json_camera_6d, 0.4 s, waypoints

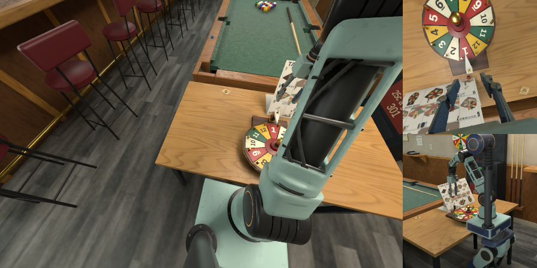R 400 -169 624, 0 52 86, -98 -17 10, 60. Base. Camera 660, 0 -52 -86
{"arm": {"position": [0.400, -0.169, 0.624], "rotation": [-0.198, 0.840, -0.505, -0.980, -0.169, 0.103], "gripper": 0.060}, "base": [0.000, 0.000, 0.000]}

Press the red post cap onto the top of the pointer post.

{"arm": {"position": [0.400, -0.141, 0.663], "rotation": [-0.198, 0.840, -0.505, -0.980, -0.169, 0.103], "gripper": 0.038}, "base": [0.000, 0.000, 0.000]}
